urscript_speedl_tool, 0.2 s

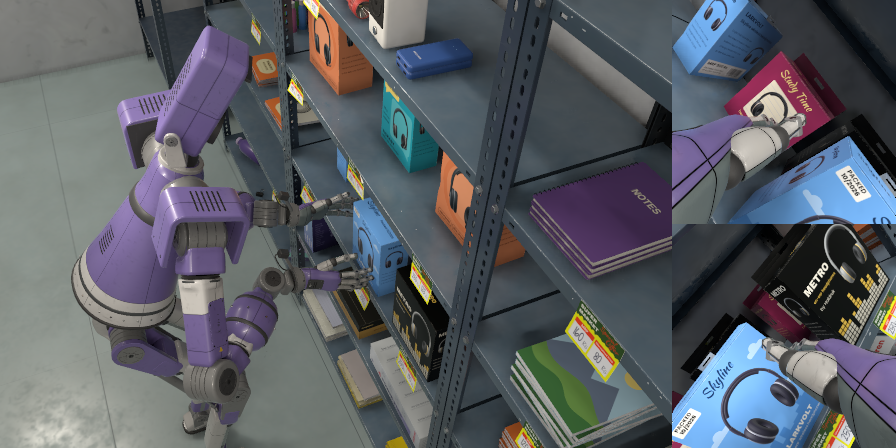R 9 1343 1219, 43 19 88, 87 17 -46, 33, tips 68 88 87, 32 131 108, 5 141 114, -21 132 109. L 25 1340 1349, 88 17 -45, -42 -18 -89, 33, tips 69 -88 86, 32 -131 108, 6 -140 114, -21 -132 109. Base. Camera 1467, 0 71 71, 100 0 0

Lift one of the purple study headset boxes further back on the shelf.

speedl(in_tool([-0.010, -0.181, 0.119, -0.28, 0.03, -0.04]), a=5) # right
rq_move(167) # right
set_thumb([0.000, 0.000, 0.000]) # right
set_index([0.000, 0.000, 0.000]) # right
set_middle([0.000, 0.000, 0.000]) # right
set_ring([0.000, 0.000, 0.000]) # right
speedl(in_tool([0.015, -0.145, -0.081, -0.17, 0.04, 0.07]), a=5) # left
rq_move(167) # left
set_thumb([0.000, 0.000, 0.000]) # left
set_index([0.000, 0.000, 0.000]) # left
set_middle([0.000, 0.000, 0.000]) # left
set_ring([0.000, 0.000, 0.000]) # left
set_base([0.000, 0.000, 0.00])
